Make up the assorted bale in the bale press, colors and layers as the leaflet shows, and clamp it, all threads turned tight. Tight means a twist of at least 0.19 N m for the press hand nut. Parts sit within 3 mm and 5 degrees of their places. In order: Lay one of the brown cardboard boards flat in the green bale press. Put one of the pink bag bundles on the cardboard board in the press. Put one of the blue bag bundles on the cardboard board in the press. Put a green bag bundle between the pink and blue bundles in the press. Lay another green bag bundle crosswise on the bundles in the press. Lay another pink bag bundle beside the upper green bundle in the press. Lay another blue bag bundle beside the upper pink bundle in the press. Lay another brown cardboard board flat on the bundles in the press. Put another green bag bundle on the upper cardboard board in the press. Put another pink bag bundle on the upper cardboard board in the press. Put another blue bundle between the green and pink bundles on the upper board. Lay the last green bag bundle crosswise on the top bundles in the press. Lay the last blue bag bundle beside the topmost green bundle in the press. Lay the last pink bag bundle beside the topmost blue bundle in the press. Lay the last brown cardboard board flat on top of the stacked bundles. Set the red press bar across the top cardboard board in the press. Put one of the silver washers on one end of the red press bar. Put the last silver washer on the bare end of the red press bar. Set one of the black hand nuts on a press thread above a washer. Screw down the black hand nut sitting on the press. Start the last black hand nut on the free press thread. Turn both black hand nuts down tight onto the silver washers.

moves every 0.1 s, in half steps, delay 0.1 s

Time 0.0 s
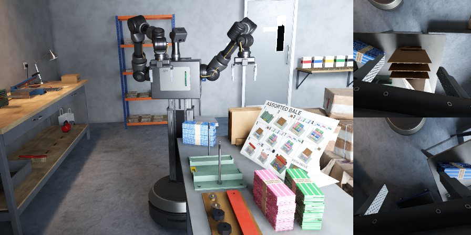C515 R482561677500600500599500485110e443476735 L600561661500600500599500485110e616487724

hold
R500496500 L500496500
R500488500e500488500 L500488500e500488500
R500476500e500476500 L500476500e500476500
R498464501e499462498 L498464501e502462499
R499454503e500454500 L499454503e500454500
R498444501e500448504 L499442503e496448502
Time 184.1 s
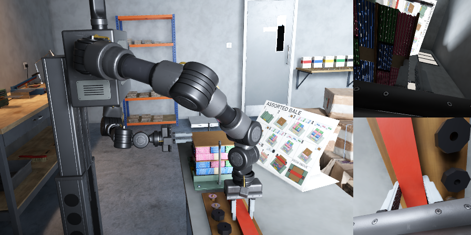C515 R554642456500600500400500495044e516529433 L519602546600499503499400500013e420603598

R498384514 L509468545508570476500
R499368521e493416477 L523464560512588474500e603470775
R501364524e494412483 L525466568518598478500e631422786
R500368527e493414490 L522468572528600488500
R496370529 L521474574539598498500
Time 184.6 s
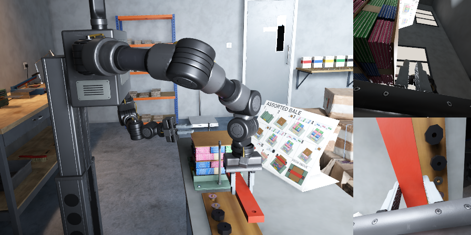C515 R554617459501600500400501495044e514512428 L521595556585485450482402498013e437600648

R492380542 L519478580553586512500
R490394561 L521484588563576520500
R487426591 L522484598575562530500
R485460614e539476565 L528486611584546539500
R485488628e548494579 L534486617590526542500
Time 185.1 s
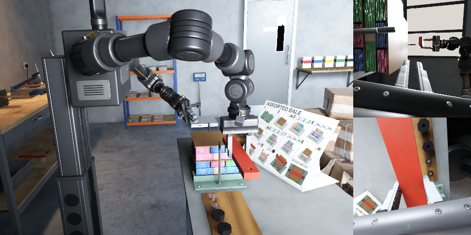C515 R552591471501600500400501496044e514497430 L526590575533524409482407469013e468557689

R484496631e549498590 L538484622595508542500
R484498629e545502591 L537482620597494539500
R481498623e540500594 L535480616597484534500e620366440
R482496625e536502600 L531476607592478528500e615358425
R480496626e532502605 L529474599585476523500e599356411
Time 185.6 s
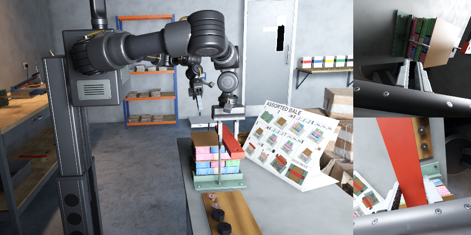C515 R549591502500600500400500496044e525497451 L533587602508586450504450414013e493525687

R483496627e526504610 L522476581568478515500e575382418
R482496630500498500500e521504615 L517480561552484510500e552408429
R482496630e514504618 L508488534530490505500e531450454
R481496628e504490621 L503494514e513474478
R485506601e498490599 L500498504e505496493
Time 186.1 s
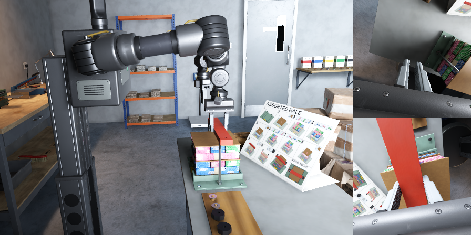C515 R545591532500600499400500495044e532498478 L539582619501600498522498402013e508500671

R489516568e496500569 Le503498496
R494514532e498508537
R497506508e500506509
hold
hold
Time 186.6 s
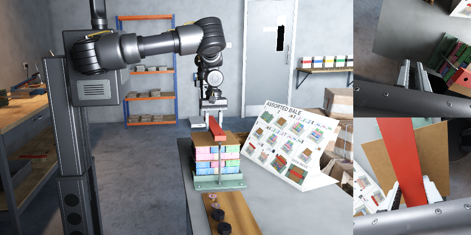C515 R542594548500600499400500495044e531499494 L539582620500600500523499403013e509499670

hold
hold
hold
L497500499
L497500499
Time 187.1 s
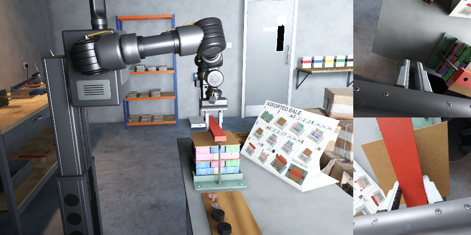C515 R542594548500600500400500495044e531499493 L539582620500600500523499403013e509499670

L497500499
hold
hold
R499502503
R499510503
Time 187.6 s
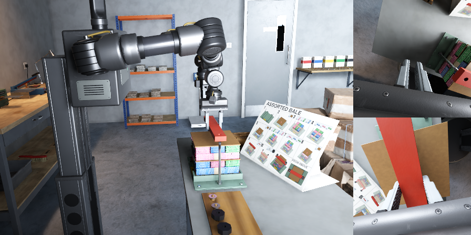C515 R542594547500600500400500495044e531499493 L539582620500600500523500403013e509499670

R499516503
R500518500
R500524500
R498530501
R498528501
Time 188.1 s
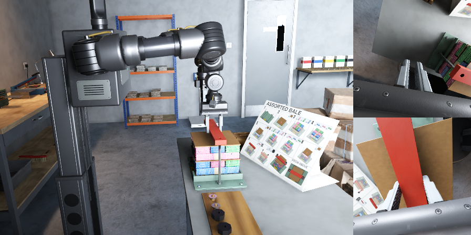C515 R543599548500600500400500495044e532503494 L539582620500600500523500403013e509499670

R498520501
R498510501
hold
hold
R498502501500498500510
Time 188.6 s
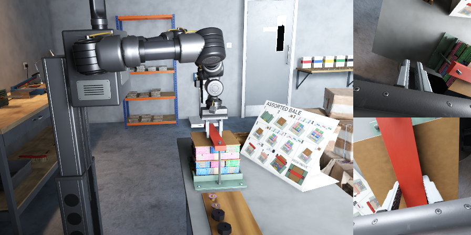C515 R543604548500600500400500495044e532506495 L538582620500600500523500403013e509499670

hold
hold
R499500498
R499484498e500482496
R500458496e499464489
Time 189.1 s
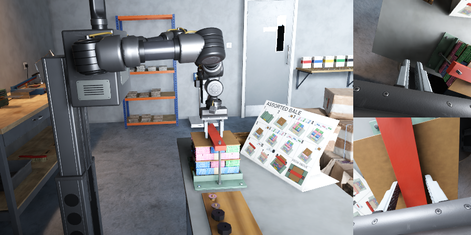C515 R542604548500600500400500494054e532507495 L538582620500600500523499403013e509499670

R497438477e499450467
R491436442e499450436
R488450408e498456405
R485472385e494472389
R482492375501500502500e488484381
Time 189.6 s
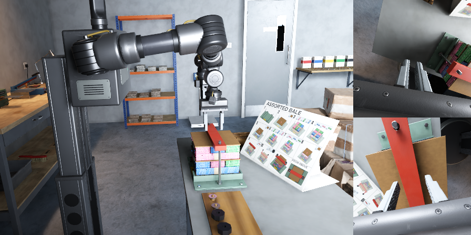C515 R541592539501600500400501494054e532497485 L538582620500600499523499403013e509499670

R482500373
R482506377
R483516381
R485542394
R489574414
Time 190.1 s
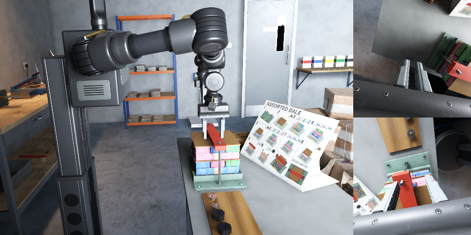C515 R537593509500600500400500494054e527495456 L538582620500600500523499403013e509499670

R489600434e489564456
R492614448
R494616456
R493614459
R494600461
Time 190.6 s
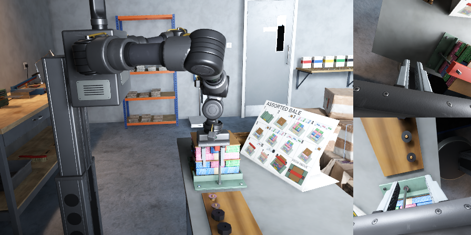C515 R535615493499600500400499494054e524511444 L539582620500600500523500403013e509499670

R495580467
R496550479
R498524492
hold
hold
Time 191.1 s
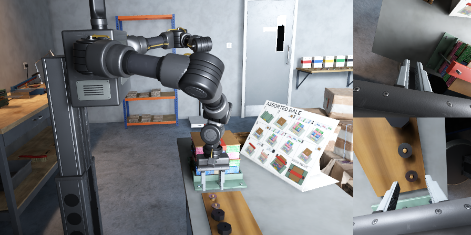C515 R534632486500600500400500494054e521524441 L538582620500600500523500403013e509499670

hold
R500516500500500500488e503504505
R502534499
R502544499
R501536502
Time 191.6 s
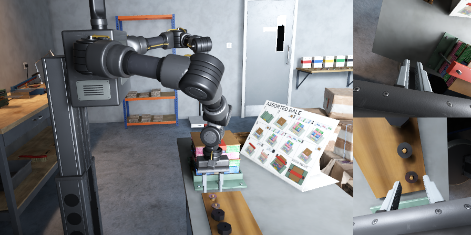C515 R534635487500600500400500494042e521525442 L538582620500600500523500403013e509499670

R500522500e495522498
Re495512494
R499502498
hold
hold
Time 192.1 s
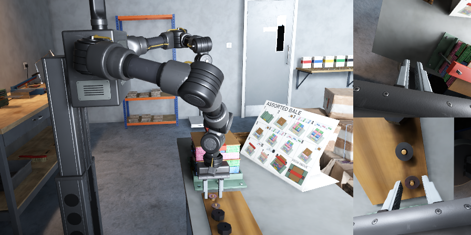C515 R534640487500600500400500494042e521530443 L538582620500600500523500403013e509499670

R500500500500500500460
R500500500500500500460
R500498500500500500460
R500498500500500500468
hold
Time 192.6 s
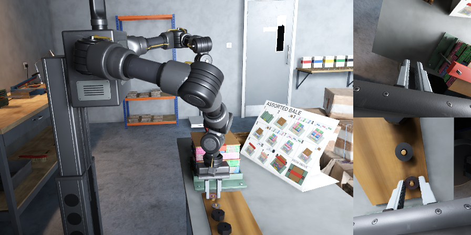C515 R534640487500600500400500494029e521530443 L538582620500600500523500403013e509499670

R500500500
R500490500
R499472503
R500444509
R501418520
R502398530
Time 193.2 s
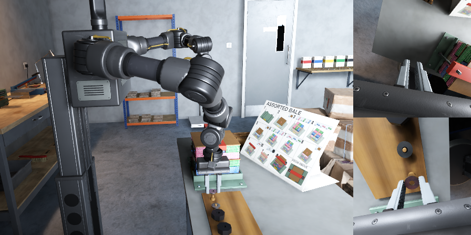C515 R534633488500600500400500494029e521526442 L538582620500600500523500403013e509499670

R501390538e515424517
R503388547e517420525
R504390554e517422534
R504396563e517428543
R503402570e517432552
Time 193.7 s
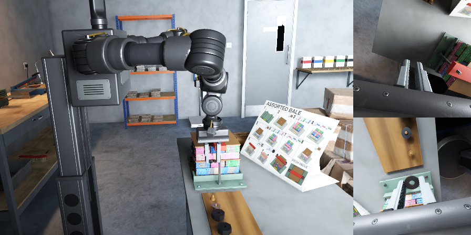C515 R535607498500600500400500494029e524509446 L538582620500600500523500403013e509499670

R505414582500500500500e519440569
R506434598e522454585
R507460608
R510482618
R509498623
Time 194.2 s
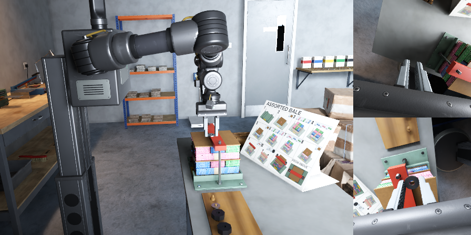C515 R536591520500600500400500494029e529496463 L538582620501600500523500403013e509499670

R509502623
R509502623e504506621
R508502623e497504620
R508502623
R507500622
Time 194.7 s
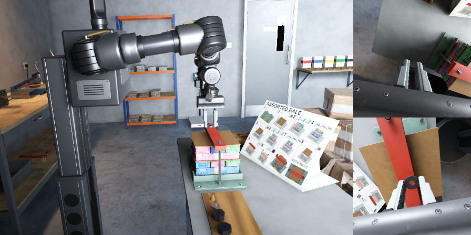C515 R539592549500600500400500494029e531498491 L538582620500600500523500403013e509499670

R508502619
R508502619
R507508599
R504518572
R503522537
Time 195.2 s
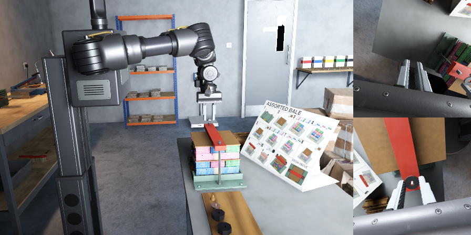C515 R541593576500600500400500494029e525501520 L538582620500600500523500403013e509499670

R502514513
hold
hold
hold
hold
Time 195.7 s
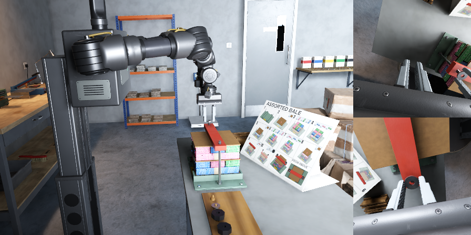C515 R541595579500600500400500494029e523504525 L538582620500600500523500403013e509499670

hold
R500506500
R500512500
R498518501500502500500
R498516501
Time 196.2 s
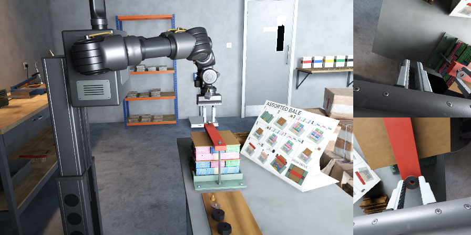C515 R541597580500600500400500494029e523505525 L538582620500600500523500403013e509499670

R498516501
R500512500
R500508500
hold
hold
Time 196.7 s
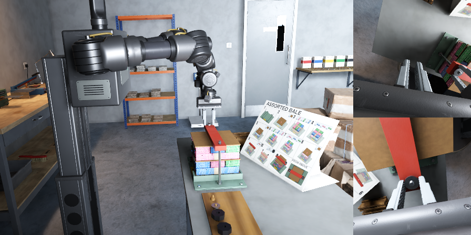C515 R541600580500600500400500495029e523507526 L538582620500600500523500403013e509499670

hold
hold
R499502498
hold
hold
R501500497
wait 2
R500500500500500500513
hold
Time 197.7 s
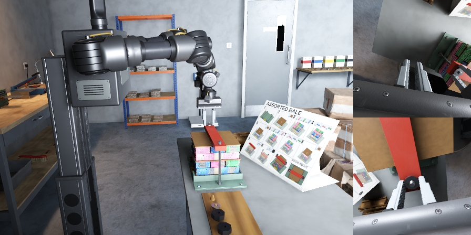C515 R541600579500600500400500495029e523508525 L538582620500600500523500403013e509499670

hold
hold
R499496498
R498476492e504474489
R499454480
R498452443
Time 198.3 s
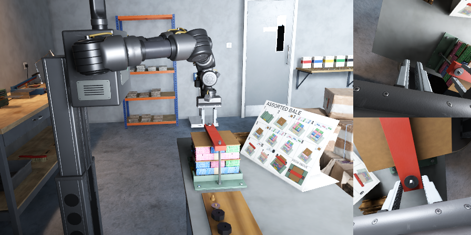C515 R541597579500600500400500495042e524506525 L539582620500600500523499403013e509499670

R493466405
R493486374
R493494369
R494500371e520490378
R491500375e511484378
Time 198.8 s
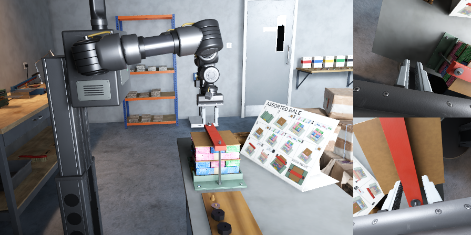C515 R540592554500600500400500495042e530499502 L539582620500600500523500403013e509499670

R491500375
R490500376498498501500
R493500374
R492500372
R494500371
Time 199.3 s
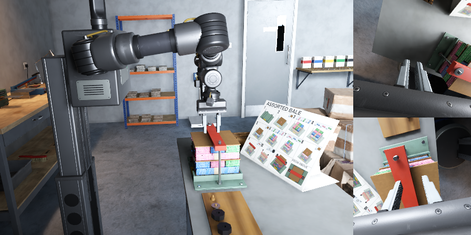C515 R538592525500600500400500494042e531497473 L538582620500600500523499403013e509499670

R493506374e467496380
R492524381e465508394
R492546390e465528403
R494574407e472552427
R496592419e476562438
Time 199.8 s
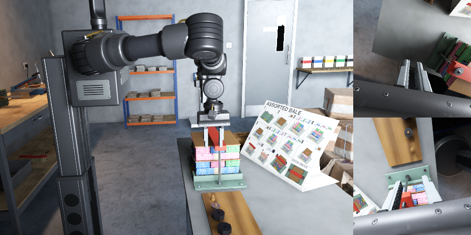C515 R536597496500600500400500494042e523499445 L538582620501600500523499403013e509499670

R496604428e479568453
R497604430e475566459
R495606431e474568461
R496598433e474562466
R495584445e478550473
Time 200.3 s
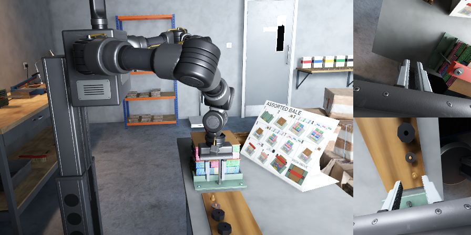C515 R535622479500600500400500494042e518515434 L539582620501600500523499403013e509499670

R497560459
R500530478
hold
R500502500
hold
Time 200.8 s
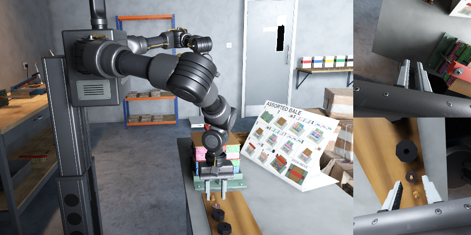C515 R535632471500600500400500494042e514523430 L538582620500600500523500403013e509499670

hold
R501516502
R503532501
R501542502
R500538500
